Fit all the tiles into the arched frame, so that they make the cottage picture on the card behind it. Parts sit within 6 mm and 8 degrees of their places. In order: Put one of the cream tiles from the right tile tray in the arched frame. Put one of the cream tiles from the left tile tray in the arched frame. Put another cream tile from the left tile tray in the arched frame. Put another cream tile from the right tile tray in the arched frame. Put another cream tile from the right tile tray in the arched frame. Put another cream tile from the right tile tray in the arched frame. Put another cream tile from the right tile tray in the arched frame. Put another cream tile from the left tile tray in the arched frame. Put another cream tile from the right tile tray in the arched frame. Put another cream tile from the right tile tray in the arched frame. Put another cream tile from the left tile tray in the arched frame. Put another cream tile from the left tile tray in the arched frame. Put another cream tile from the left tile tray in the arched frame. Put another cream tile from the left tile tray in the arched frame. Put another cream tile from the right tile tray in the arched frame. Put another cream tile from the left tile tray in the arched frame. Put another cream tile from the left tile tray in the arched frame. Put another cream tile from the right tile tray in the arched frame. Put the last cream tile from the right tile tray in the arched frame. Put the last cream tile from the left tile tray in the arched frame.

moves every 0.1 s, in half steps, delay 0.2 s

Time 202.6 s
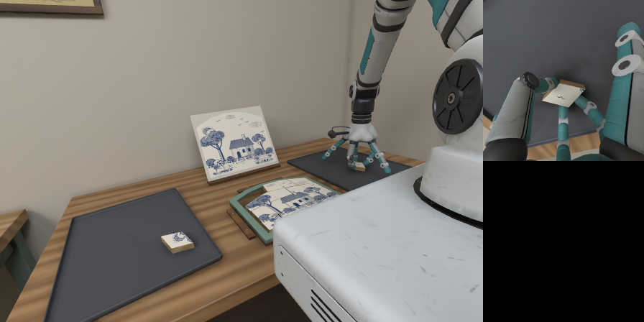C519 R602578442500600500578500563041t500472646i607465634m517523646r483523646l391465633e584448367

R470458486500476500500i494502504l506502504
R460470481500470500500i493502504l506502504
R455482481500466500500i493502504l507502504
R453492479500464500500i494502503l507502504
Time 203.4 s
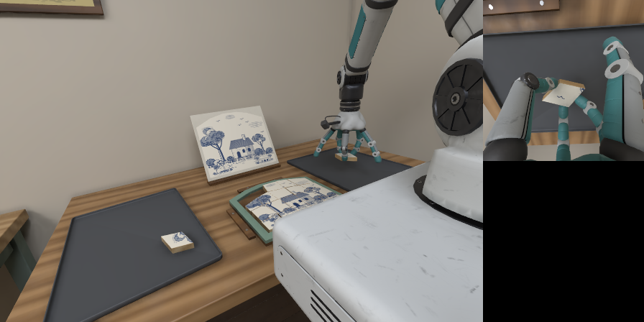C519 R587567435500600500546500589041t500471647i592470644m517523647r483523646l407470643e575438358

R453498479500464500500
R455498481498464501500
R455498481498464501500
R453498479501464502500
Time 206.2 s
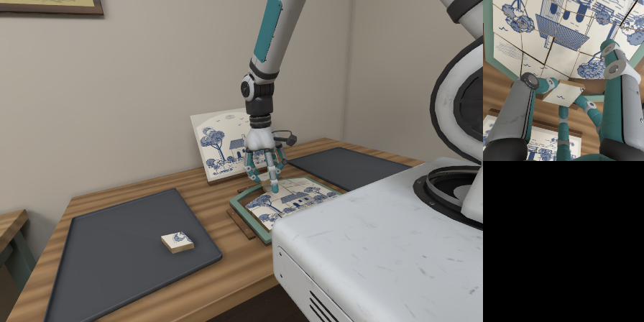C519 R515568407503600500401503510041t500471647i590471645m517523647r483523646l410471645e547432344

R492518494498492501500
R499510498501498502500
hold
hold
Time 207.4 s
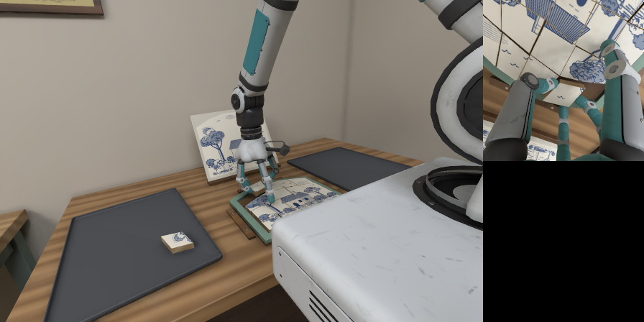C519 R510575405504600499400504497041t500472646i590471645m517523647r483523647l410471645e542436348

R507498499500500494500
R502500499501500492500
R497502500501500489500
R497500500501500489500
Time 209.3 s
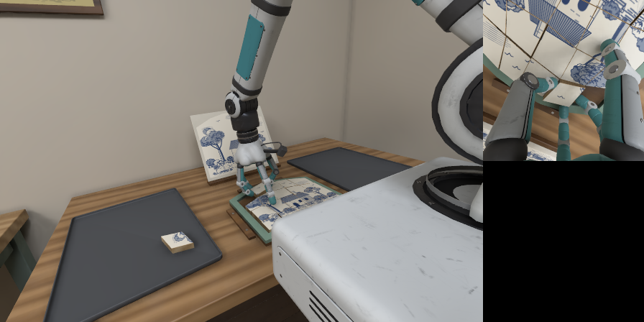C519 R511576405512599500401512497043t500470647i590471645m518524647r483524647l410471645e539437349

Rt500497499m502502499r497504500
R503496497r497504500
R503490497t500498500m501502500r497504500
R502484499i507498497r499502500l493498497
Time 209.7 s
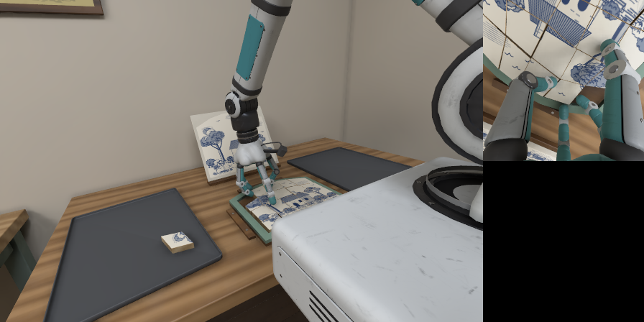C519 R511576405512599500401512497047t500468646i590471645m519525646r482526646l410471645e539437349

R495474494500498500500i513496492r499500500l487496493
R486464483500494503500t500497500i516495489m501502500r499501500l487496492
R469466466498486504500t500496500i514495489m502503500r498502500l486495489
R451472452497480505500t500496500i510497492m502503500l490497492
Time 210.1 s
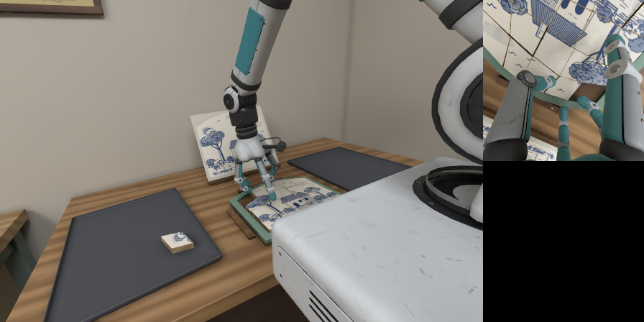C519 R510572404512599500401512496052t500467647i598468640m520527647r480528646l401468640e540436347

R435482440498474507500i506498495l492497493
R426490429499470508500i504499497
R422494424498468510500l497499498
R422496424498468510500i501500499
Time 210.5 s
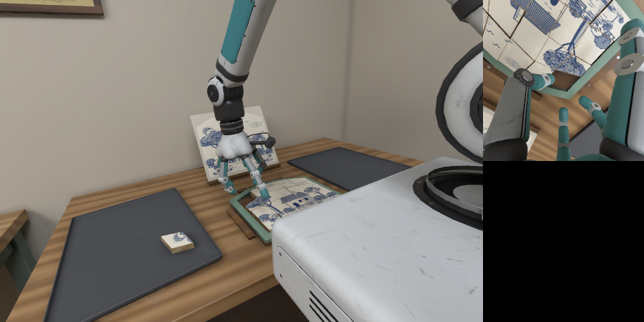C519 R497567392508600500403508479058t500463647i611464631m522530647r478530646l389464631e539432339

R422502424498468510500
R421504426498470507500
R422508427498470504500
R425514427500470503500
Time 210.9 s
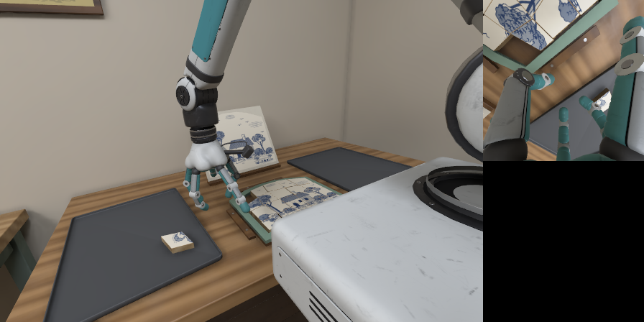C519 R479567376501600500410501456059t500463647i612464630m522530647r478530647l387463629e534431332

R434516438500474503500
R450518451498478501500
R468516469498486501500
R484514482498494501500
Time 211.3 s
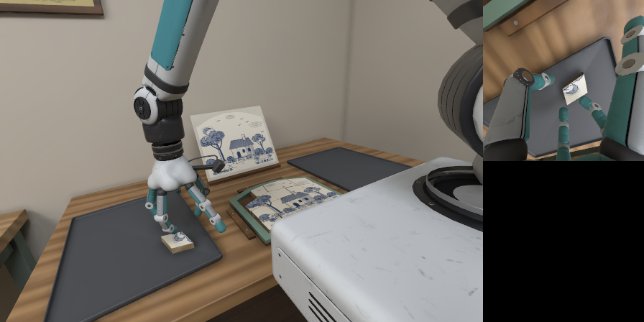C519 R463571361500600501422501438059t500463647i612464629m522530647r478530647l387463629e526434327

R495506491
R500500497500498500500
hold
hold
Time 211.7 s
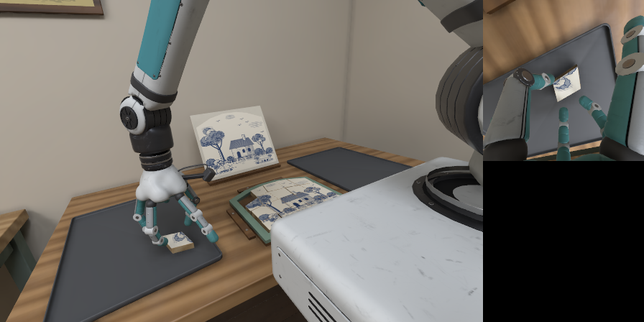C519 R460574358500600500425500434059t500463647i612464629m522530647r478530647l387463629e522436326

R500510500
R499522498
R499524498
R502520499t500502500m499498500r501499500
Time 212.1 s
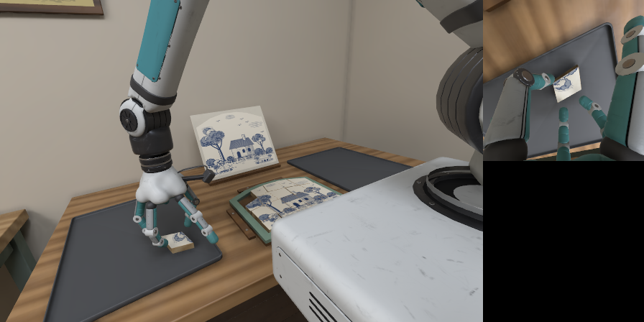C519 R459575358501600500425500434059t500463647i612464629m522530647r478530647l387463629e521437327

R503512500t500505500m497496500r503496500
R503506500500502503500m497496500
Rt500505500m497496500r503496500
R503500497500500500500t500505500m497496500r503496500
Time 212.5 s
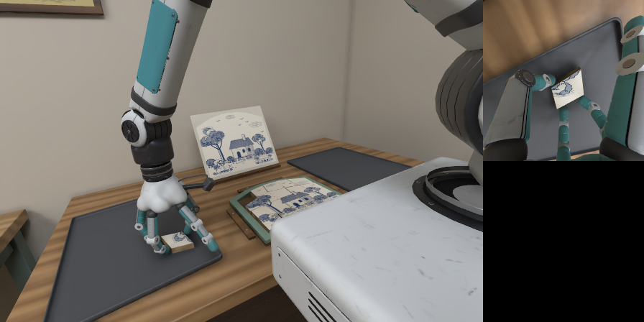C519 R459579358500600500425500434053t500466647i612464629m520528647r480528647l387463629e518439328

Rt500501500m499499500r500499500
Rt500504498i498501502m498497498r502497498l502501502
Rt500506497i495502504m497495497r503496498l505502505
R503492500i494502505l506502505
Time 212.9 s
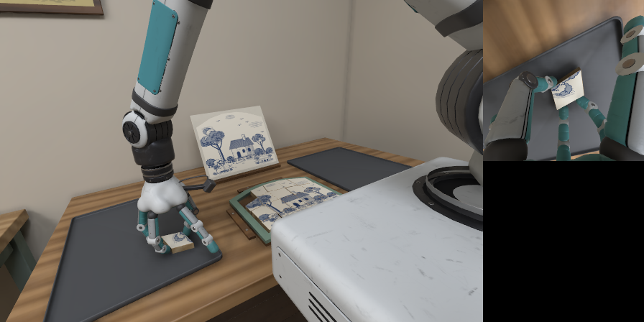C519 R459580358500600500425500434047t500468647i612464629m518525647r482526647l387463629e518439328

R503484500t500506498i494502505r502496499l506502505
R504470502500502500500i494502505l506502505
R507458502500504500500i494502504l506502505
R516454510500512500500i494502504m498495499l506502505
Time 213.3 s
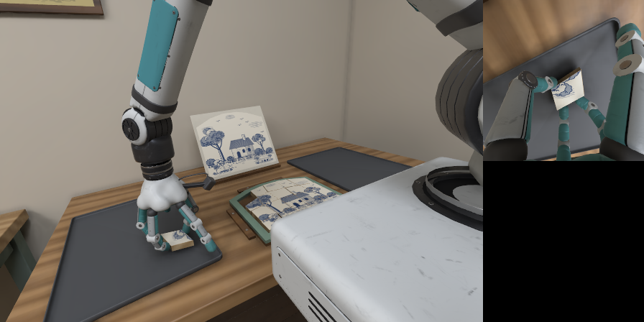C519 R459578358500600500425500434045t500470646i606466635m517524646r483525646l394466635e519438328

R525458520500522500500i493502504l504501503
R533470530500530500500i493502504
R537482531500534500500
R540490531500534500500i495501503
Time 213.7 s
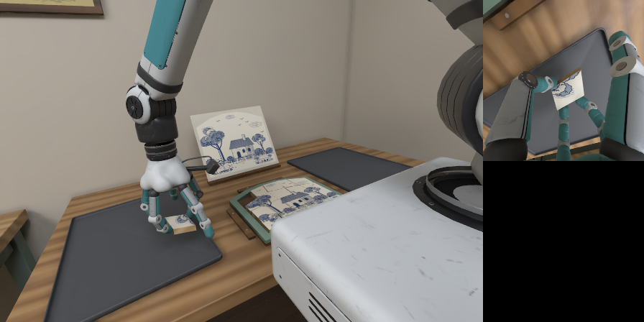C519 R463569361500600500417500444045t500470646i598468640m517524646r483525646l400467640e525434326

R541496533500534500500
R540498534500534500500i496501502m499495498r501495499
R539498533502534499500i496502502
R539498533502536499500
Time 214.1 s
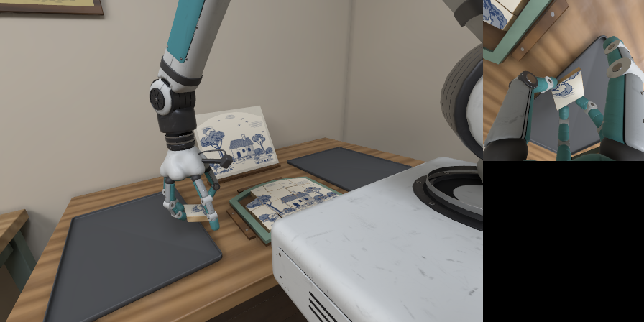C519 R471567369500600500405500468044t500469646i593470643m517524646r483525646l400467640e530432328

R540498531502536499500
R541498533502534499500
R541498533502534499500
R539498533502534499500
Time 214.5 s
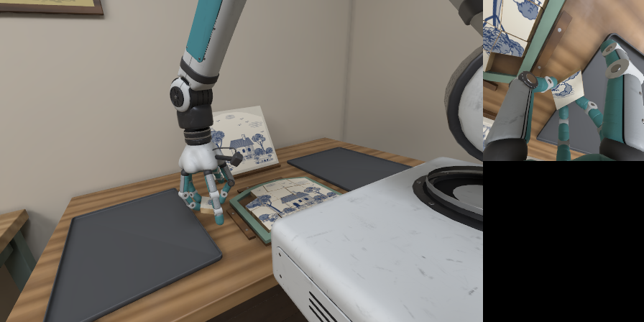C519 R479567376501600500400501495044t500469646i590471644m517524646r483524646l400467640e533431331

R539498533502534499500
R539498533502534499500
R539498533503534500500
R539498533503536500500
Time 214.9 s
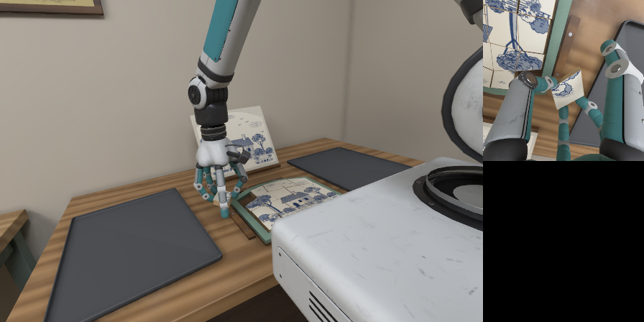C519 R488567384502600501402501521044t500469646i589471645m517524646r483524646l400467640e537431334

R540500531502536499500
R541504533502534499500
R539508533503534500500t500507497m500495498r500495498
R533512527503528500500
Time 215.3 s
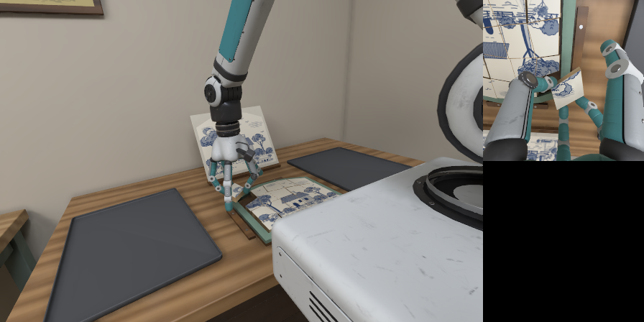C519 R496568391502600501411501546044t500469646i589471645m517524646r483524646l400467640e539431336

R528516521502522499500
R520518514500516500500
R509518508500508500500
R504510502
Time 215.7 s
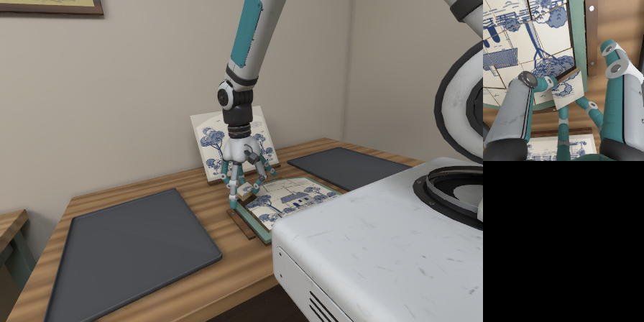C519 R502571397503600502423501563044t500469646i589471645m518524646r483524646l400467640e541432340

hold
hold
R504498499
hold
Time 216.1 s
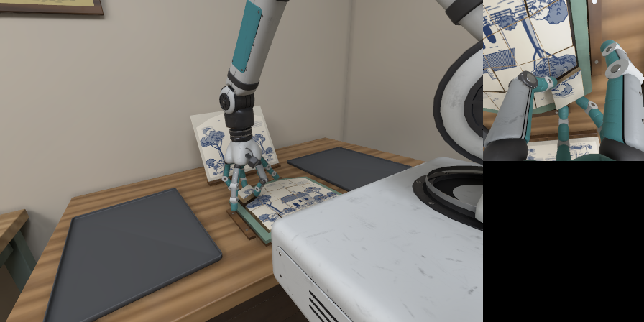C519 R503573398503600502424501565044t500469646i589471645m518524646r483524646l400467640e540433342

R503498500501502502500
R503498500
R503498500500500500500
hold
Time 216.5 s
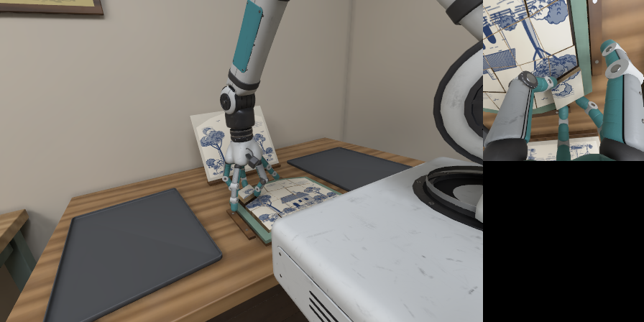C519 R503573398503600502424500565044t500469646i589471645m518524646r483524646l400467640e540433342

hold
Rm501495500
R503502500
R501508502499500498500
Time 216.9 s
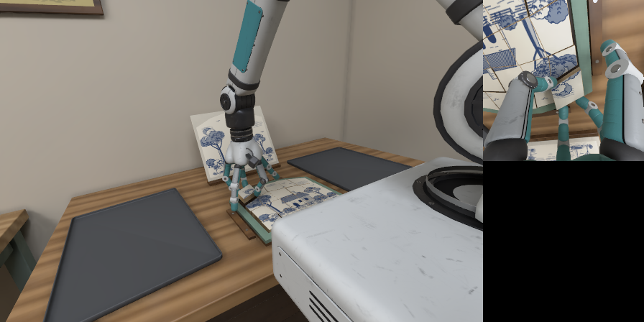C519 R503573398503600502424501565044t500469646i589471645m518524646r483524646l400467640e540433342

R500510503
R500508500
R506504498
R510500497
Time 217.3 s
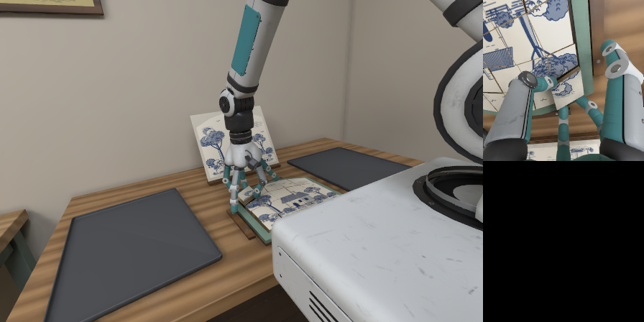C519 R503575398504600502424502565044t500469646i589471645m518524647r483524646l400467640e539435344

R509498498502500499500m500495498r499496499
R503500497505500493500
R500500497508500488500
R499500496510500487500
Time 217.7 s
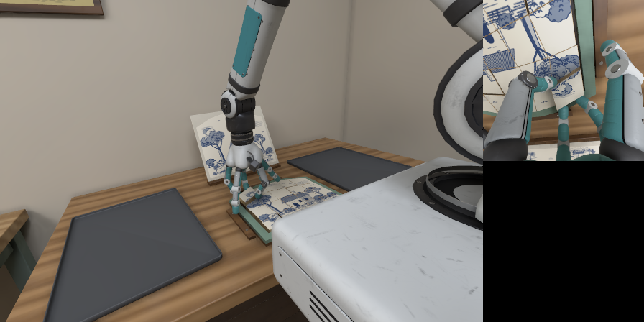C519 R504576398505600503424502565045t500469646i589471645m518524647r482524646l400467640e539435344

R500498497508500491500
R502498499
hold
hold
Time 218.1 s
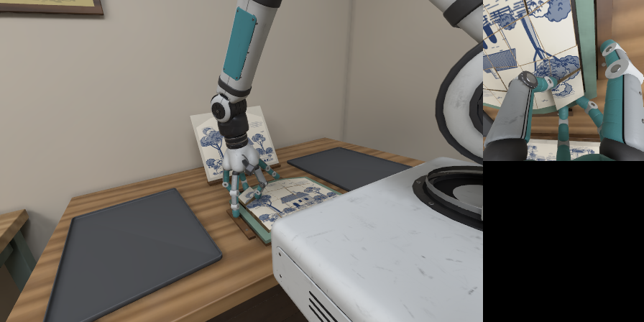C519 R503576398513599508425504565045t500469646i589471645m518524646r482524646l400467640e536435343

Rt500505498m500496499r500497499
Rt500502500m500499500r500499500
Rt500499500m500501500r499500500
Rm501501500r499501500
Rt500499500
Rt500499500m501501500r499501500
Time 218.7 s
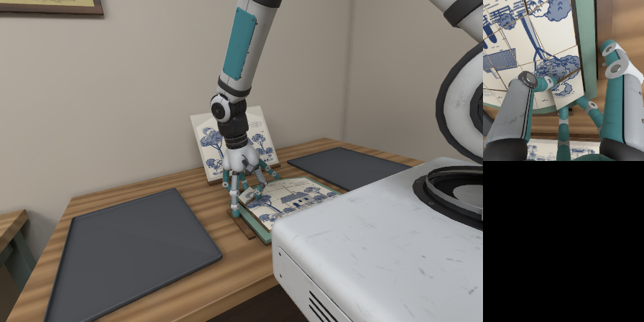C519 R503576398513599508425504565046t500468647i589471645m518525647r482525646l400467640e536435343

Rt500497500i502499499m502502500r498502500l499500499
R502496499t500496500m502502500r498503500
R502490499m502502500r498502500
R502484499t500499500i509497496m502502500l495498496
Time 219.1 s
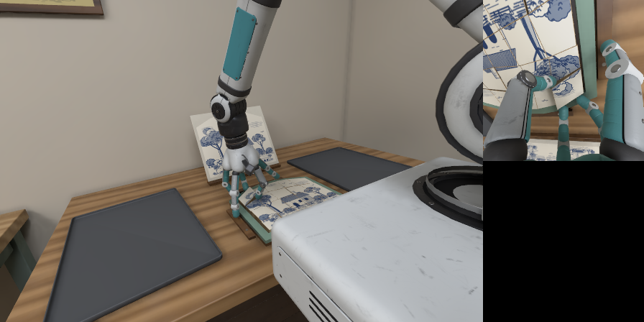C519 R503576398513599508425504565050t500467646i590471644m519526647r481526646l400467640e536435343

R503470497i512496493m501502500r499501500l492497494
R503454497t500499500i513496492m501502500r499502500l486496489
R503436497t500495500i512496491m503504500r497505500
R505422496498500501500t500493500i510497492m504506500r496506500l493498494
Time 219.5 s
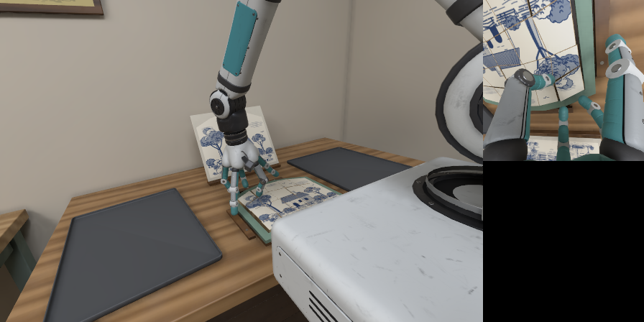C519 R503572398513599508424504565055t500464646i598468641m522529647r479528646l401468640e538433341

R506406492i507498494l496498497
R508394485497500503500l496498496
R514394470495500507500i502499498
R520404456495500510500l497499497
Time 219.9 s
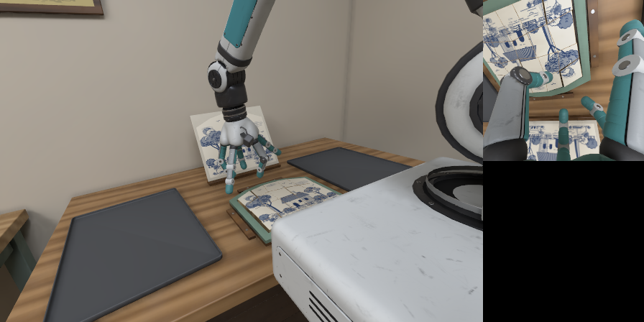C519 R504556397512599508424504565068t500458647i611464631m525534647r476534646l392465633e545427332

R531430434490500513500
R536460416489500515500
R535482420492500509500
R530494430
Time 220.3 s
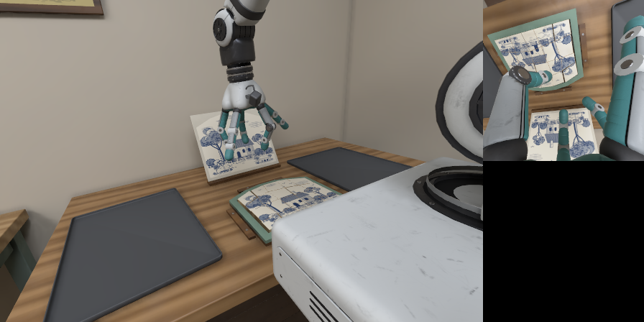C519 R508536387505600504424501565070t500457646i612464629m526535647r475535646l388463629e558420316

R521500451
R514502470
R508500488
hold
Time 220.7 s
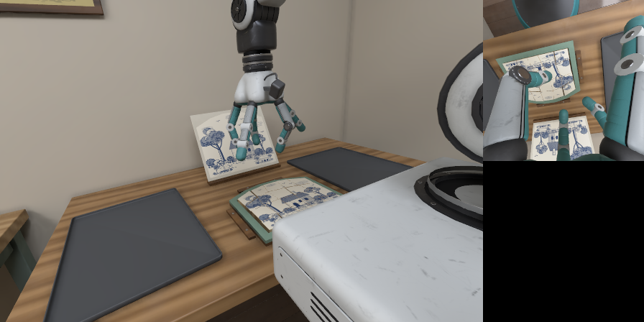C519 R514534372500600501424500565070t500457647i613463629m526535647r475535646l387463629e568419303

hold
hold
hold
hold
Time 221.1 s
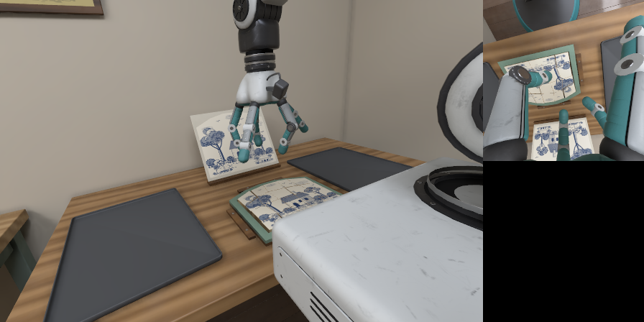C519 R514534370501600500424500565070t500457646i613463629m526535647r475535646l387463629e569419302

R502500499
R500500500
hold
hold
R503498500
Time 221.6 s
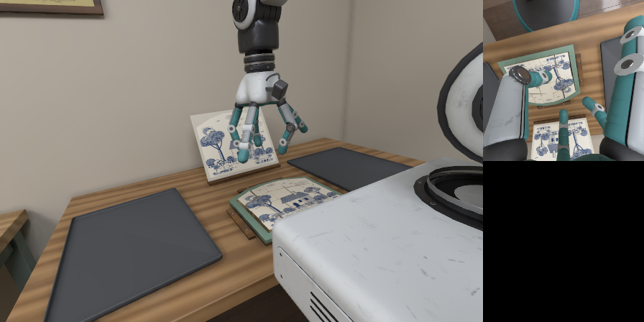C519 R514534370501600500424500565070t500457646i613463629m526535647r475535646l387463629e569419302

hold
hold
hold
hold
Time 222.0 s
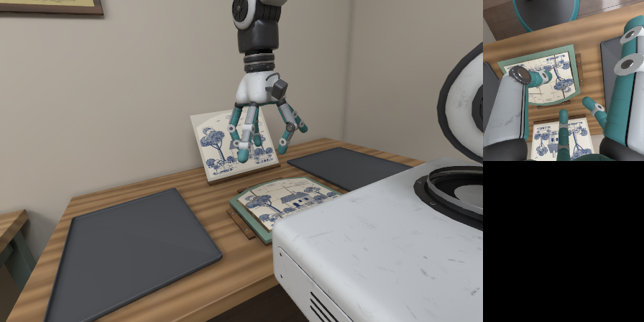C519 R514534370501600500424500565070t500457646i613463629m526535647r475535646l387463629e569419302

hold
hold
hold
hold
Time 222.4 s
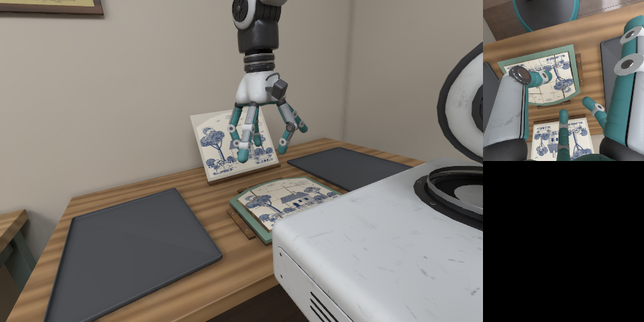C519 R514534370501600500424500565070t500457647i613463629m526535647r475535646l387463629e569419302

done
